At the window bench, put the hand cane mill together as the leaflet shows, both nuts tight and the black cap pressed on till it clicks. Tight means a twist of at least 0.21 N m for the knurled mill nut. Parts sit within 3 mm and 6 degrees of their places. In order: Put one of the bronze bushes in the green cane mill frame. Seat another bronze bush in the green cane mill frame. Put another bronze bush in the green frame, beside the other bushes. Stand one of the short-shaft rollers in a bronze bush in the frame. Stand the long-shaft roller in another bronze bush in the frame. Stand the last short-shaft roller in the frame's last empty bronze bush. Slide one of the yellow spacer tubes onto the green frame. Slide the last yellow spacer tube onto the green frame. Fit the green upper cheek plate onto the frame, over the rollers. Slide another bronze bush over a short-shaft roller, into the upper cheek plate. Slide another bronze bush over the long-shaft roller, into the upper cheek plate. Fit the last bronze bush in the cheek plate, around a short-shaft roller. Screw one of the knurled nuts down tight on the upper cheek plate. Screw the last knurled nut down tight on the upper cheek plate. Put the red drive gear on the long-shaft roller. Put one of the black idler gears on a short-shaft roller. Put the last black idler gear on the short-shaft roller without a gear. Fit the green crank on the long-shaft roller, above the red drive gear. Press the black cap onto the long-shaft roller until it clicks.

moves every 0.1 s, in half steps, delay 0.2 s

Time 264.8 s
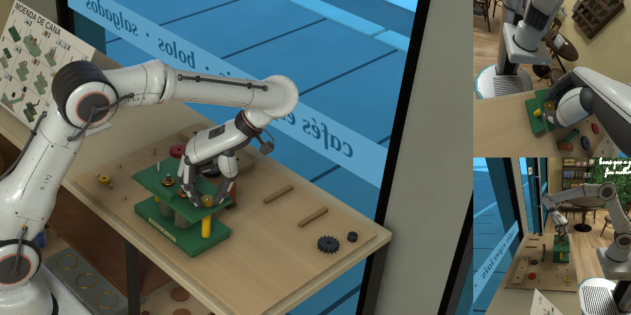C534 R496754581499600499400499504021t522544676i534586678m509587678r485560579l469559572e440667541

R499496498500494500500t500498500i500502500m500502500
R499490498500466500500t500495500i500506500m500505500r500499501l500499501
R498486499500436500500t500495500i499509499m500506500r500500505l501498505
R498486501498416499500t500497500i499506500r500498505l501498504
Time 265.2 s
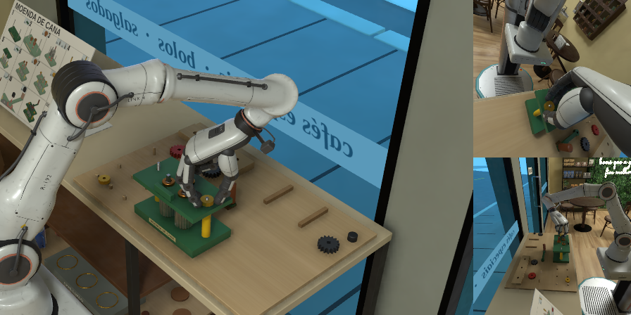C534 R496754581499600499400499499026t521541676i535588679m509589678r485560579l469559572e440667542

R498490501498406499500r500498510l501498508
R498494499498402499500l500499505
R499498498498404499500r500499506l500500504
R498498499496402499500r500500503l501500502
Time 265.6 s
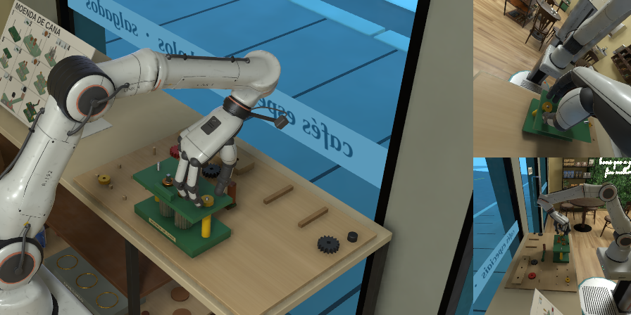C534 R496751582500600500420500440037t521537676i534595679m509595678r486558588l469556579e437667547

R498498499496402499500r500500503l501500502
R498498499498402499500l501500502
R499496498498402499500l501500502
R499496498499400498500l501499502
